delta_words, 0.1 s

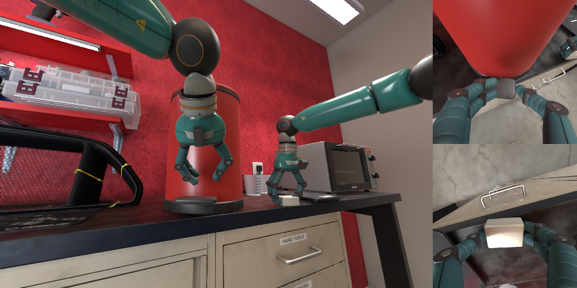R 229 71 513, -3 99 17, -98 0 -20, 57, tips 0 -38 146, 12 36 146, -12 37 146. L -27 -1 340, 2 72 69, 100 -1 -1, 30, tips 0 27 146, 12 -20 147, -12 -20 147. Camera 1013, 0 -21 98, 100 0 0

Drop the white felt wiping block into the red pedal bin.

R right 0 close 7t500505499i500496500m500496500 L right 0 close 12t500493500i500505500m500505500
